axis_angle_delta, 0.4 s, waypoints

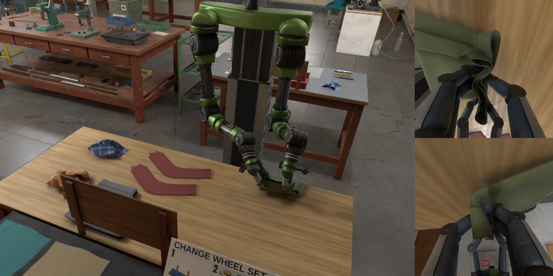R 435 255 857, 2 65 -76, -100 4 1, 0, tips 0 -9 146, 12 6 147, -12 7 148. L 439 338 874, 0 -1 -100, 100 -6 0, 0, tips 0 3 143, 12 -11 147, -12 -10 148. Base. Camera 1627 396 1832, -79 -30 -53, -37 93 3

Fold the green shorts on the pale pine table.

right position: 0.2 0.0 -0.1; rotation: 0.30 0.26 -0.92 0.1; thumb: 0.0 3.0 -1.9; index: 0.0 -2.4 -1.4; middle: 0.0 -2.7 -1.5
left position: 0.2 0.1 -0.1; rotation: 0.74 0.29 0.61 0.1; thumb: 0.0 -2.4 -1.6; index: 0.0 2.3 -1.2; middle: 0.0 2.6 -1.4
base: 9.8 -0.5 0.0
